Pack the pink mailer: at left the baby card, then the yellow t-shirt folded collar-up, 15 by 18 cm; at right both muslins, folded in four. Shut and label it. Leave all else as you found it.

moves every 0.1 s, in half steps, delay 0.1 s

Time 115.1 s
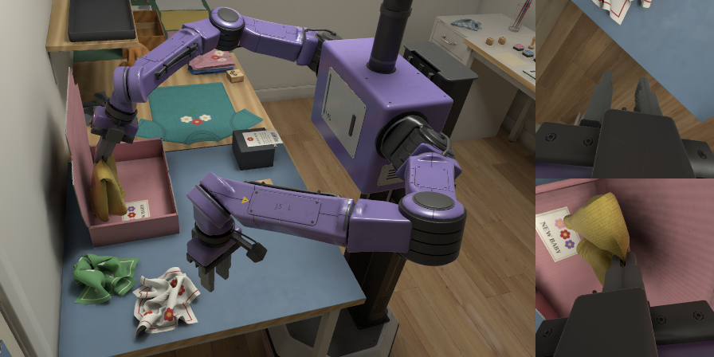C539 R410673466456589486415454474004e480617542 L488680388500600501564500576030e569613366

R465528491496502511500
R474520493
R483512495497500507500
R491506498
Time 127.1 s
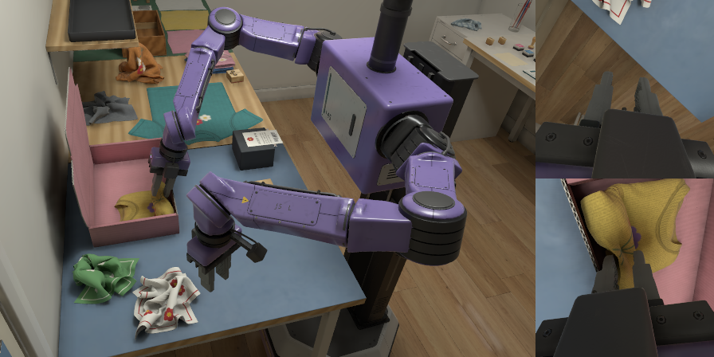C539 R443705476472596491409471472022e479620556 L488680388500600501564500576030e569612366

R504460501496516499500
R507452503496520499504
R507450503493524497500e506476511
R505456503493526497503
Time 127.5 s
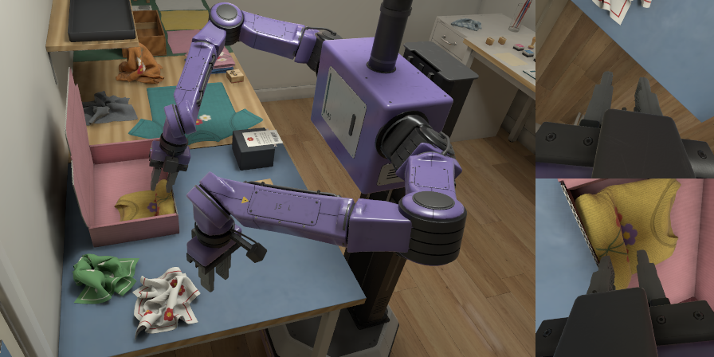C539 R444698476472596491406471481030e480615557 L488680388500600501564500576030e569613366

R502470502493526497500
R500484500493526497505
R498492498493528495500
R496494499491532496505
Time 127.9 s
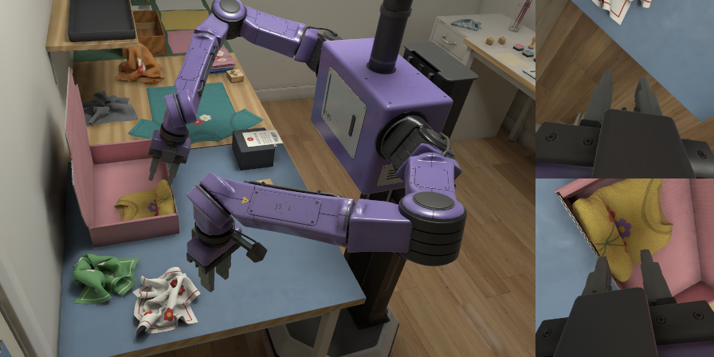C539 R444693477472596492404472498038e481613558 L488680388500600501564500576030e569613366

R494494499491536496500
R494494499493538495505e501496494
R492494500493538493500
R492494500493540493506
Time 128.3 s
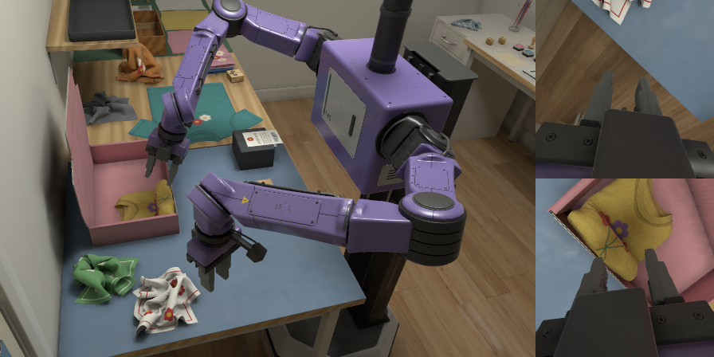C539 R443692476473596493405475521048e481612556 L488680388500600501564500576030e569613366

R490496500491542494500
R489496498493544493505
R489496498493544493500
R489496498492544491506e500500488
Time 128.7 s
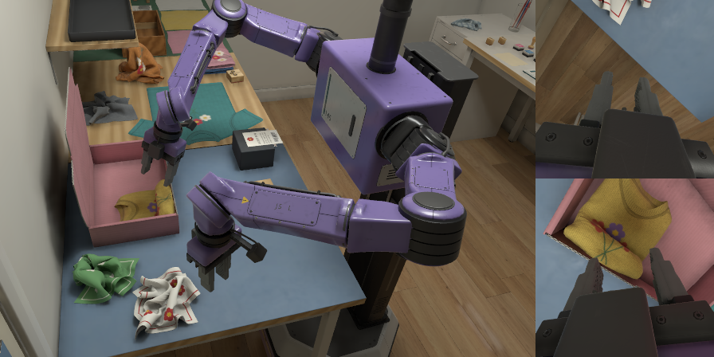C539 R441691476476597495413481546059e481610553 L488680388500600501564500576030e569613366

R487496498490544492500e498502492
R487496498490544492505e498504490
R489496498493542493500
R489498498493540493505
